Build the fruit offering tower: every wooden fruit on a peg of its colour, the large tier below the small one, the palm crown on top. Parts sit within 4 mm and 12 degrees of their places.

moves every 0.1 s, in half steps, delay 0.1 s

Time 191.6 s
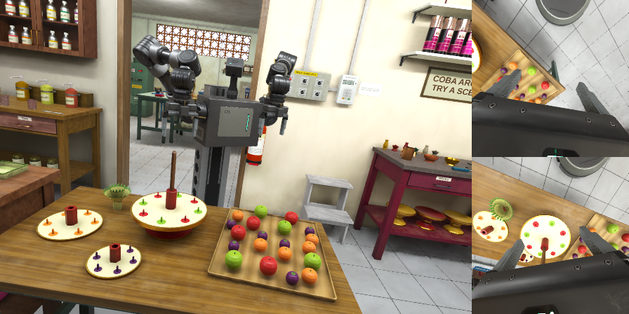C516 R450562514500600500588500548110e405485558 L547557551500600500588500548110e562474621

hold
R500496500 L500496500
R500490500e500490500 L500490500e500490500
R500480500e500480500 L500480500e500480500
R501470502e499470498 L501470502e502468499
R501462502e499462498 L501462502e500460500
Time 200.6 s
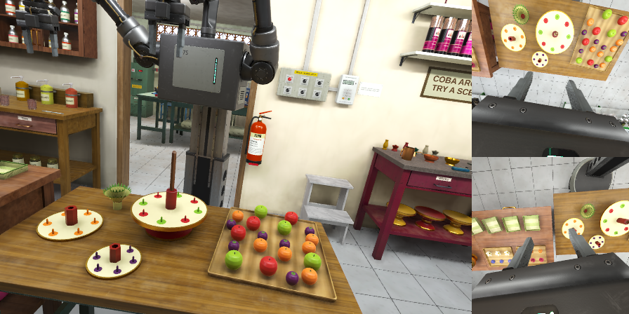C516 R328502506500599512600499508070e336419559 L447491453500600500599500484067e505406493

R454536544516438507500 L569600476502458499500e563552410
R458536543515438508500 L561602480500458500500e558562410
R459538542513438510500 L561604483499458498500e556574411
R467540535511438509500 L560606481499458498500e553582414
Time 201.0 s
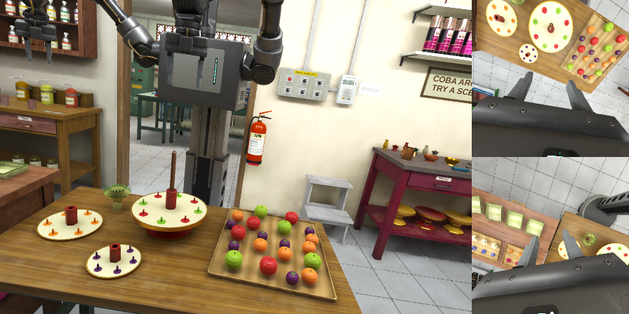C516 R318510516486597522585500553046e336419559 L464512448500600501599500515067e518416476

R471542527509438511500 L559608480500456500500e551592418
R474546519509436511500 L556610479500456500500e552598425
R477550516507436512500 L553612479500456500500e551606431
R481550511505436512500 L553612479500458500500e545600444
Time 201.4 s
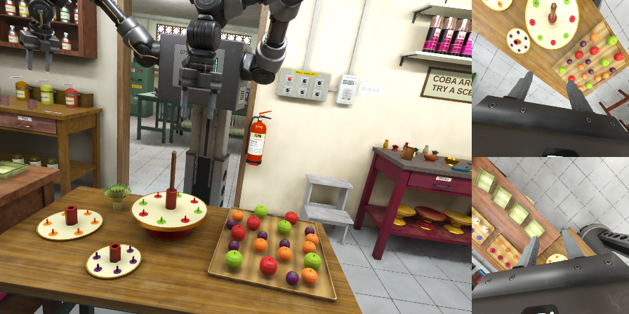C516 R311518522471594520556500583046e333422562 L475533444500600500590500543067e529433460

R485550507503438510500 L551610480500458500500e543602451
R491554502502436512500 L553610482499458498500e542604460
R496558498501436510500 L550612482499458498500e540602467
R501560492501436510500 L550612479498458501500
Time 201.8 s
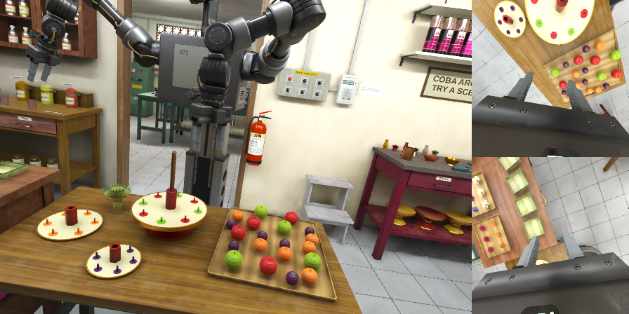C516 R309527524460591509521500598046e327427565 L484552440500600501576499564067e537453449

R505562488499438508500 L549612480498456501500e540600482
R511564483498438510500 L549612480500456500500e539600488
R516566479496436508500 L549614480500456500500e539610493
R521568475496436508500 L549610480498458501500e537606500
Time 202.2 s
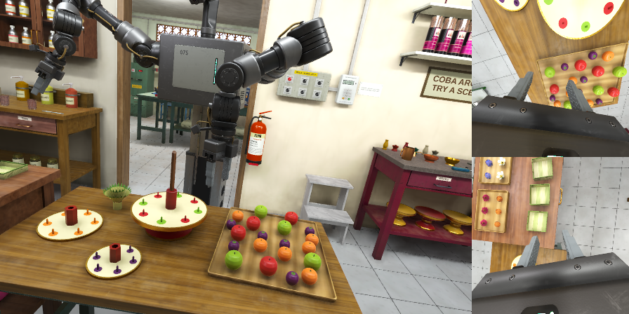C516 R309541522454588487473500596046e319439570 L495577436500600501551499586067e545473445

R525570471495436507500 L547610481497458500500e532598504
R530574467494436505500 L547612481499458498500e522588508
R536578462494436505500 L546614483500460500500e516584510
R542578454494434505500 L543610482498464501500e509576511
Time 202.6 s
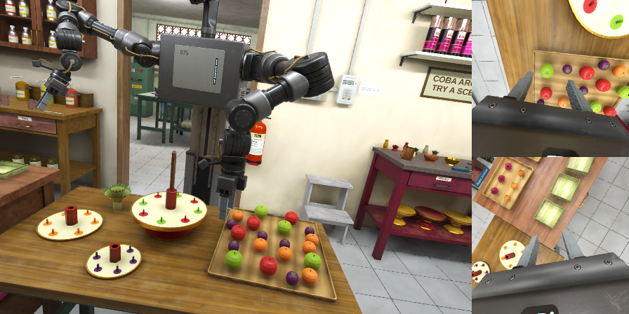C516 R314555516460585466435500576046e310464583 L505600432500600501524499597067e551493446

R550582450495434504500 L540612485498470501500e503578513
R552578446494436505500 L531598487498482501500
R557580444493436504500 L521578490500490500500
R559586443493434501500 L510544494e498540510
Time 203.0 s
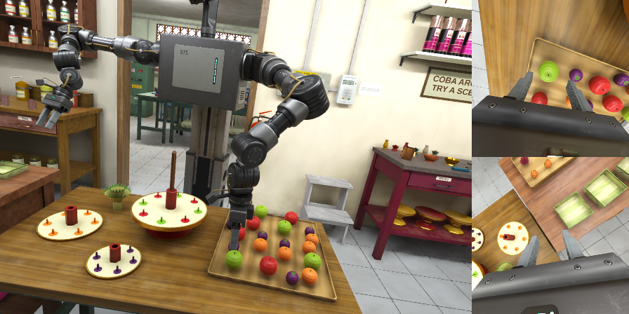C516 R323570507477583449409500541046e308482590 L512621429500600501504499600067e551508448

R562588443494436500500 L502516499e502518506
R565586440494438500500
R569584439494440500500
R569582436494442500500
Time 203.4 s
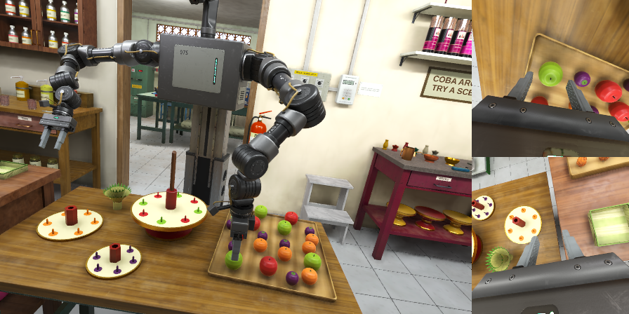C516 R335588495500581441400500500046e309505588 L514627429500600501502499600067e551513449

R571582438494444500500
R569580439496446498500
R569580439496448498500
R569578439496452498500
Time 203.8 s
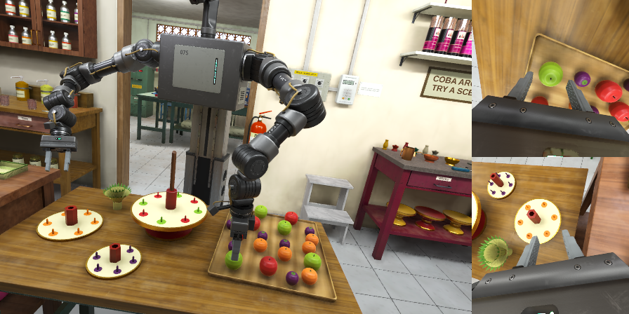C516 R349604483524578443407500462046e315528579 L514627428500600500502500600067e551513449

R567574443497456500500
R560562450499462498500
R546550459499468498500
R526528475500482500500
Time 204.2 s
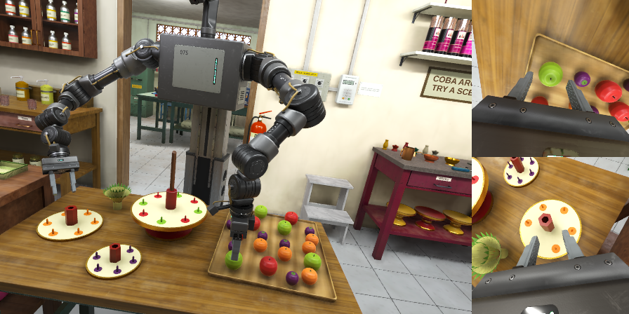C516 R361617473539577450421500438046e324542563 L514627428500600500502500600067e551513449

hold
hold
R497498503500500500500
hold
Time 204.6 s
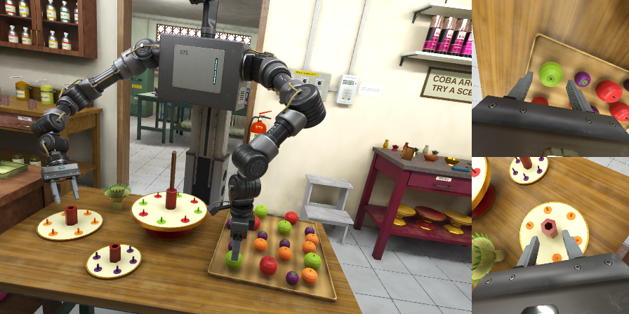C516 R365622468545577455429500430046e326544557 L514627428500600501502499600067e551513449

hold
L501526502
R500500500 L503552503
L501564504
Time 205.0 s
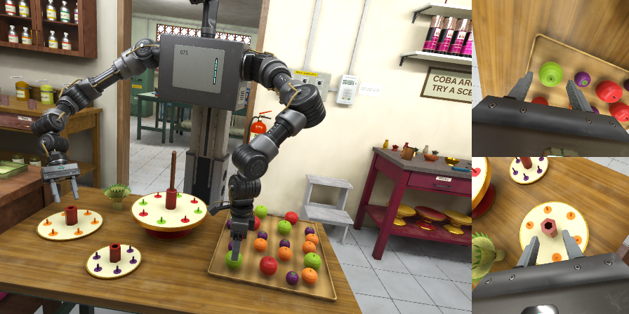C516 R365622468545577455429500430046e326544556 L514628428500600500502500600067e550513449

L500554500
L500534500
hold
hold
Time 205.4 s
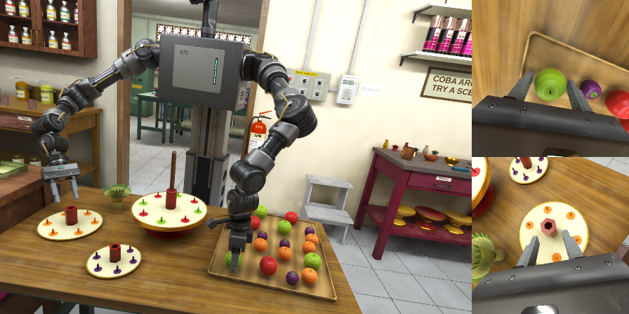C516 R365622468545577455429500430046e326544557 L514639429500600501502499600067e546521451

hold
hold
L502500499498500501460
L502500499500500500460
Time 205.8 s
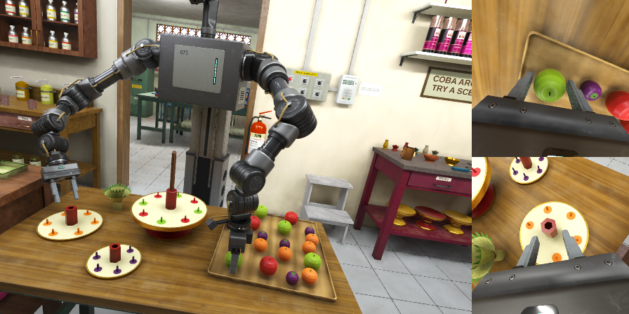C516 R365622468545577455429500430046e326544557 L514639429500600501502499600067e546521451

L500500500500500500460
L498500501500500500490
L498496501500500500490
L498474501500500500490
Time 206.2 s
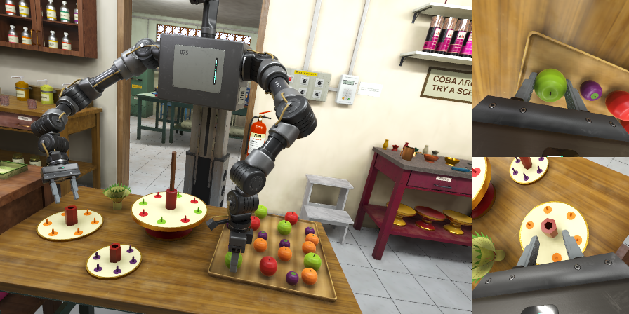C516 R365622468545577455429500430046e326544557 L514639429500600500502500600053e547521451

L491450502
L468432509
L439430520
L412436529
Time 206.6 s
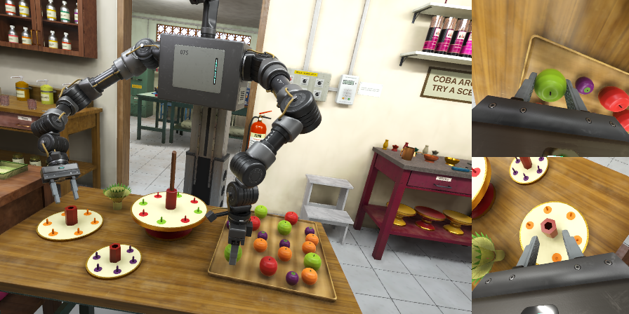C516 R365622468545577455429500430046e326544556 L512631430500600500502500600053e549516450

L399444535
L393454535
L393460535
L390464537
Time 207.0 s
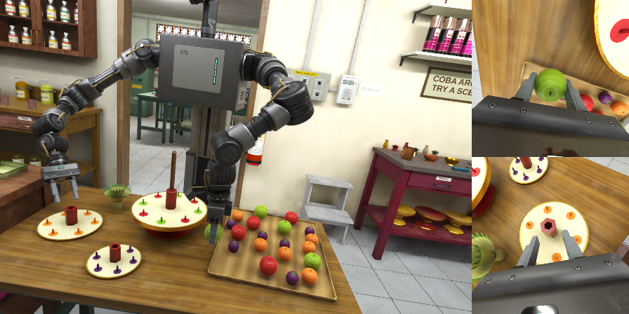C516 R365622468545577455429500430046e326544557 L493620436500600500502500600053e540511446

L389464539
L390466540e404486497
L390468543
L392470546
